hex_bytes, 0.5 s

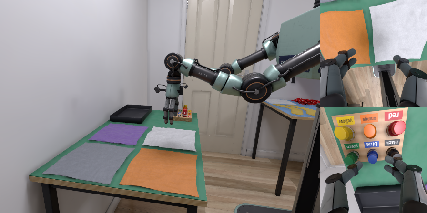R 118 276 1240, 0 100 0, -20 0 -98, 50, tips 0 -34 145, 12 33 146, -12 33 146. L 58 229 729, 0 100 0, 34 0 94, 87, tips 0 56 146, 12 -49 147, -12 -49 147. Base. Camera 386, 0 24 97, 100 -2 0

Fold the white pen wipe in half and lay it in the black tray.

846A877528047F9B9199580080080080080080080080080082F83E9128097EEB4C88780075880080087D80080087D800800800800
